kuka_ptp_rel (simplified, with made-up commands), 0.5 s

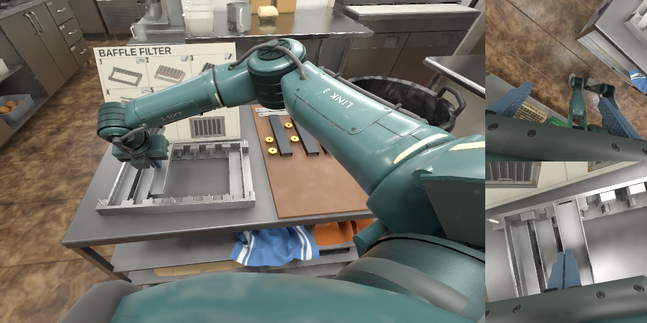R joints 92 8 -109 75 -107 74 98, 572 -40 61, 35 -17 -92, -44 -90 0, 1. L joints 100 70 -78 127 -74 105 -121, 337 278 239, 0 1 -100, 0 -100 -1, 110. Torso joints 413. Base. Head -30 46. Camera 99 -40 492, 60 -35 -72, -50 -87 0

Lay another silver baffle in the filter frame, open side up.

R: PTP_REL {A1 -1.64, A2 -0.66, A3 -1.33, A4 0.56, A5 -2.47, A6 -1.07, A7 2.59}
R: GRIP(0.0)
